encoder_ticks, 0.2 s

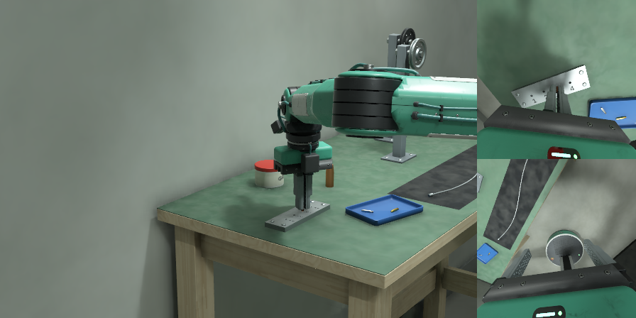R joints 116 12 -92 80 -66 98 -111, 577 24 311, 0 0 -100, 0 -100 0, 110. L joints -22 95 9 88 96 -77 -168, 466 679 29, -1 0 -100, 24 -97 0, 4. Torso joints 581. Camera -1054 969 599, 95 -10 -29, -11 -99 -1
3365,2183,1005,2955,1299,3162,788,110,1795,3132,2152,3045,3136,1169,139,4,581

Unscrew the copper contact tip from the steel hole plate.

3365,2182,1005,2955,1299,3162,788,110,1791,3134,2152,3043,3138,1171,137,4,581
